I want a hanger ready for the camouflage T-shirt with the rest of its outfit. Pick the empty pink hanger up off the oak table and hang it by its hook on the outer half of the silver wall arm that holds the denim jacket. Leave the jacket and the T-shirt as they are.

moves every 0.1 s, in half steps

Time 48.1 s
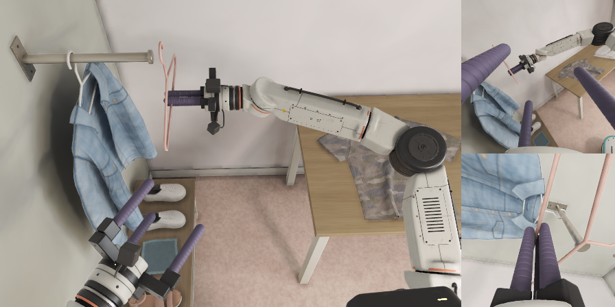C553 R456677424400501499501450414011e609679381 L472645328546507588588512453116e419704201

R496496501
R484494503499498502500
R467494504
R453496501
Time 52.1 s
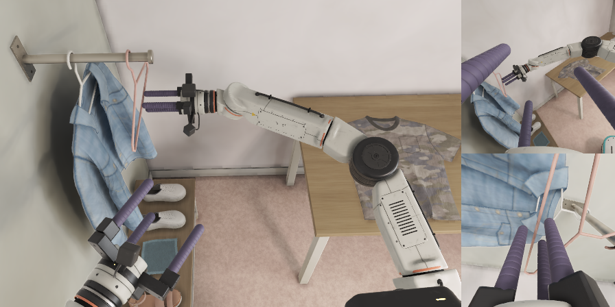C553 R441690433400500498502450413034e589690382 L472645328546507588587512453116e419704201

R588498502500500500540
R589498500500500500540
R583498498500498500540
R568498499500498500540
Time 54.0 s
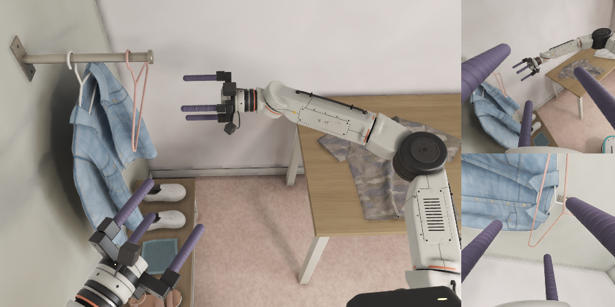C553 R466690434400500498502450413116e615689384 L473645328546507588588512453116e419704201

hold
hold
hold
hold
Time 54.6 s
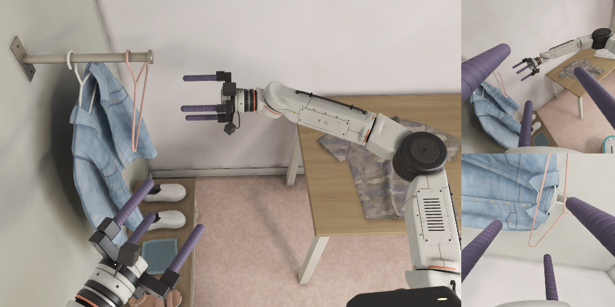C553 R466690434400500498502450413116e615689384 L472645328546507588588512453116e419704201

done
